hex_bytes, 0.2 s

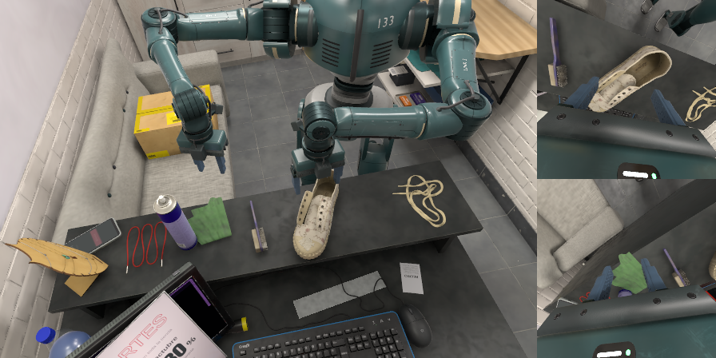R -213 663 569, 0 100 0, 98 0 -20, 50. L 59 667 499, 1 100 1, 97 -1 25, 92. Base. Camera 785, -7 79 61, 100 9 0

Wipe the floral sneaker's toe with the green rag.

8008008008008008008BD8008008008008008002A37C7888809
